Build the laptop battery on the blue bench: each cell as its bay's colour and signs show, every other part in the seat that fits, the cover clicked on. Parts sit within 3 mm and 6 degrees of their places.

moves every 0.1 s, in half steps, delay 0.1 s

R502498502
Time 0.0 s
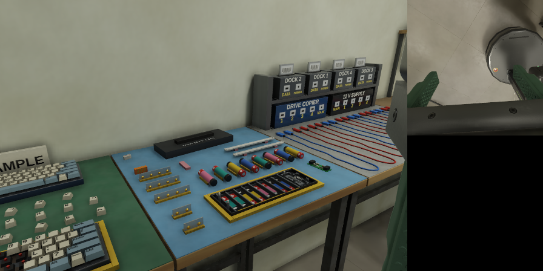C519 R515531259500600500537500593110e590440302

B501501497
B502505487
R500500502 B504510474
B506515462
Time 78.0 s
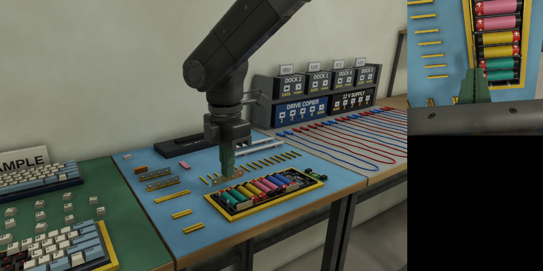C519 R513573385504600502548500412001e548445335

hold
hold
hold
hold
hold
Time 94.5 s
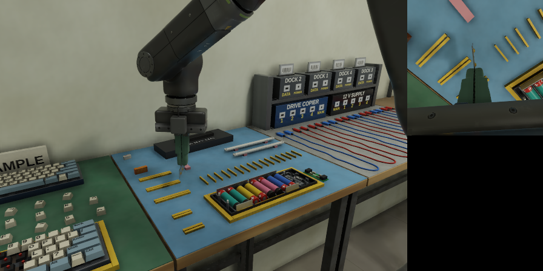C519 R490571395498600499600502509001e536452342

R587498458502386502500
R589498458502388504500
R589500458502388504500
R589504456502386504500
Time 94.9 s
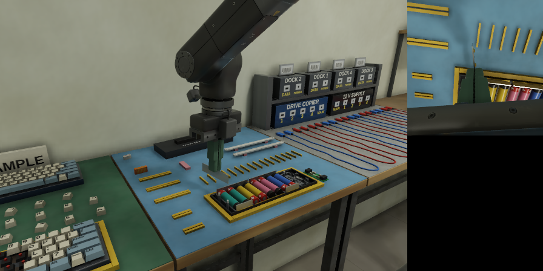C519 R508571386496600498560504580001e548445336

R587506456504386502500
R585506458504388504500
R575504465504394504500
R561504471504404504500
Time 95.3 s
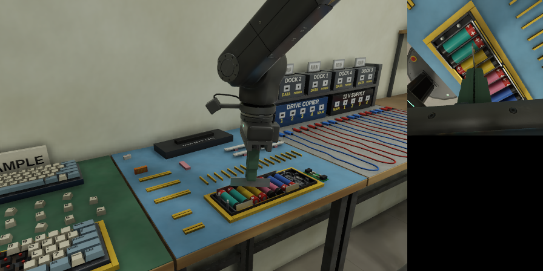C519 R526573378494600497483502599001e558441330

R540504479502434502500
R522502490502466500500
R508500496500486498500
hold
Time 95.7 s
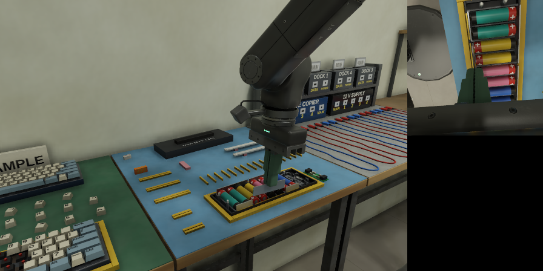C519 R532573375495600497452500588001e561440328

R500500500500500500500
hold
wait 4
R498500500
hold
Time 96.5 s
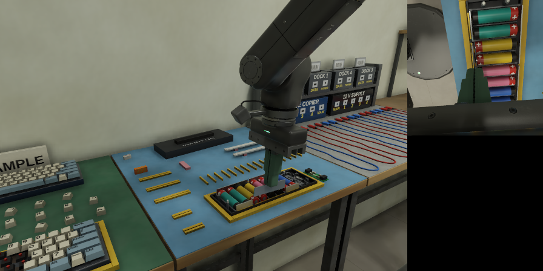C519 R532573375495600497452500588001e561440329

hold
hold
R502506498
R504512498
R502516498
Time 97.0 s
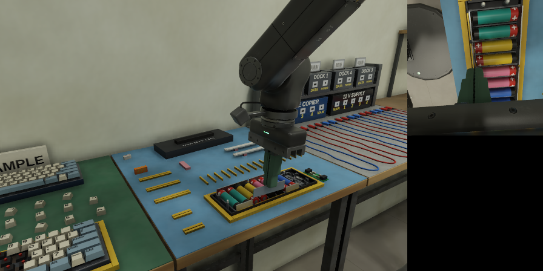C519 R532575375495600497452500588001e560441330

R502514500
R502510502
R504504502
R504502500502500498500
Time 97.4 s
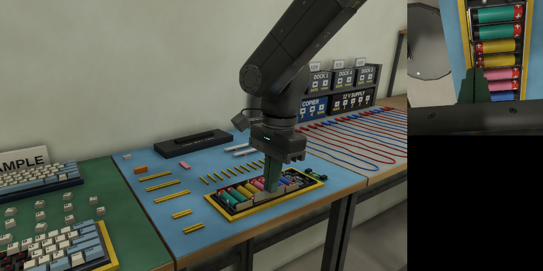C519 R532577375495600497452500588001e558441331

R502504500504500496500
R500506498504500494500
R498508498504500492500
R500508498
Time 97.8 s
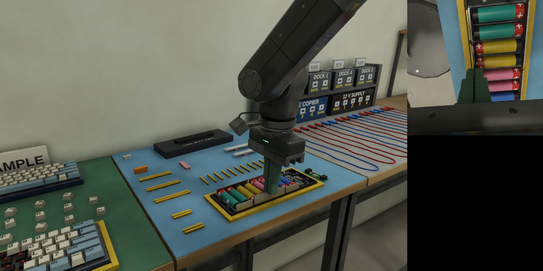C519 R532579375499600499452500588001e556442332

R500506498
hold
hold
R502500500500500500512
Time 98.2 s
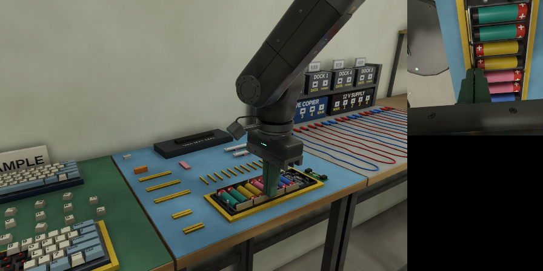C519 R532579375500600500452500588001e556442332

hold
hold
hold
hold
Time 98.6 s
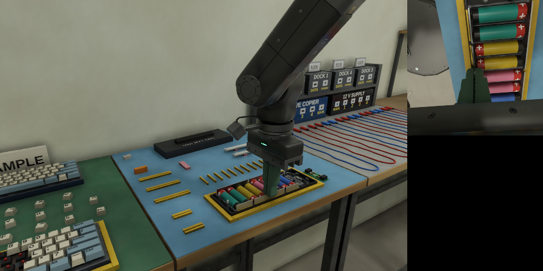C519 R532579375500600500452500588013e556442332

hold
R500498500500500500540
R502486500500500500540
R506474506500500500535
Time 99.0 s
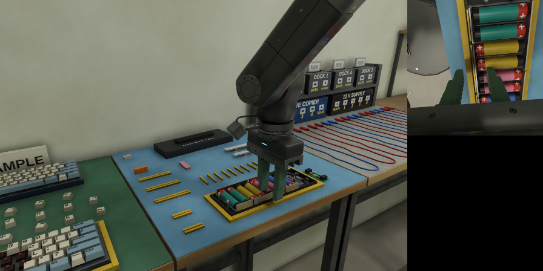C519 R532578375500600500452500588053e556442331

R522476520
R541488537500498500500
R563496559500496500500
R579498575500494500500
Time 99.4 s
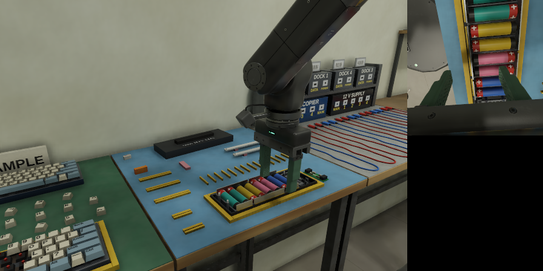C519 R540575383500600500450500587068e561441333

R587500582500494500500
R589500582502492500500
R589502582502492498500
R587506582502494498500
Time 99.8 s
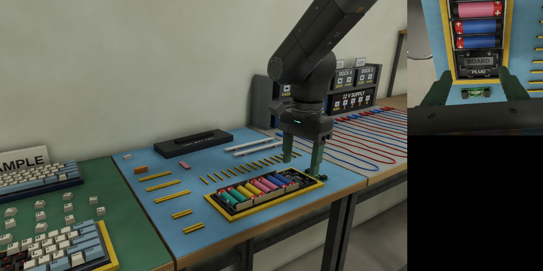C519 R559575400499600500446500584068e566444344

R581508577
R573510567
R551508545500498498500
R526506524
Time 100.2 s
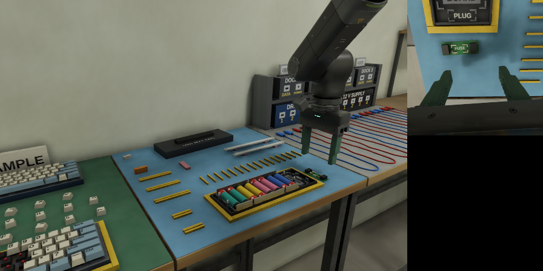C519 R574577414499600499445500583068e571448355

R508502510
R502500502
R500498498
hold
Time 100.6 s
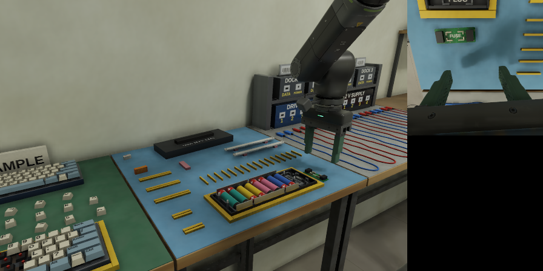C519 R575577416500600500444500583068e571448356

hold
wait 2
R498498496
hold
hold
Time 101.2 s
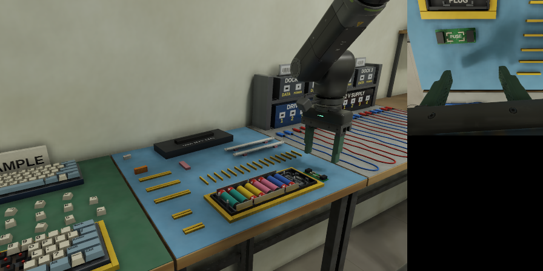C519 R575577416500600500444500583068e571448356

hold
R494494490500502500500
R488488476
R475496454502504500500
R465510441502506500500
